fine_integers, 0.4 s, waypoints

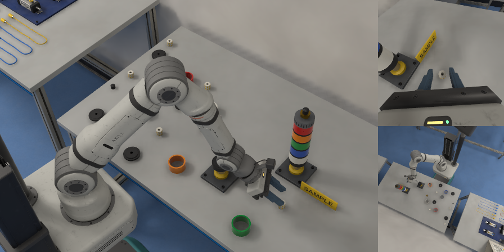R 515 -369 819, 40 -57 -72, -82 -58 0, 40. Base. Camera -240 -897 2194, 41 51 -75, 74 -67 -6
51482,-36944,81898,23387,-12083,9397,4044,0,0,0

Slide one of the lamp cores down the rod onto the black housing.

51857,-37797,78118,23348,-11955,9519,4044,27,-1,0
